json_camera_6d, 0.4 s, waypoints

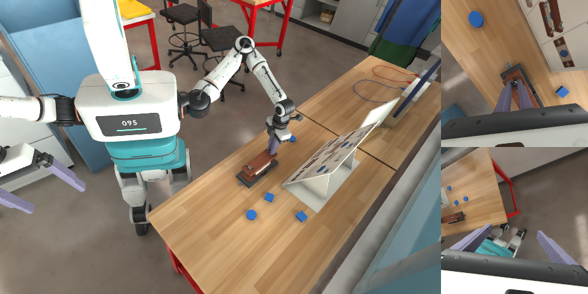R -422 126 604, 21 59 78, -92 39 -5, 128. L 243 15 1134, -4 66 75, 37 71 -60, 16. Base. Camera 948, 4 -66 -75
{"right": {"position": [-0.422, 0.126, 0.604], "rotation": [0.332, 0.705, -0.626, -0.919, 0.391, -0.046], "gripper": 0.128}, "left": {"position": [0.243, 0.015, 1.134], "rotation": [0.930, -0.250, 0.271, 0.366, 0.712, -0.600], "gripper": 0.016}, "base": [0.000, 0.000, 0.000]}

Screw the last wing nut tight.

{"right": {"position": [-0.422, 0.126, 0.604], "rotation": [0.332, 0.706, -0.626, -0.919, 0.391, -0.046], "gripper": 0.128}, "left": {"position": [0.243, 0.015, 1.134], "rotation": [0.879, 0.381, -0.285, -0.474, 0.651, -0.592], "gripper": 0.000}, "base": [0.000, 0.000, 0.000]}
